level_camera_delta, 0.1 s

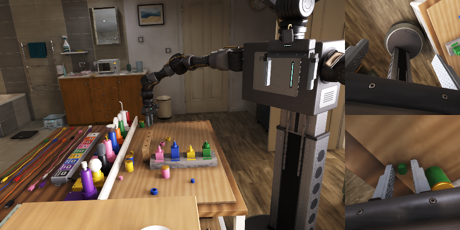R -182 553 1579, 0 100 0, -46 0 -89, 29. L 325 147 715, 0 100 0, -72 0 69, 110. Base. Camera 580, -2 30 95, 100 5 0

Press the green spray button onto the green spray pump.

R500500500500500500471 L500500500 B500500500
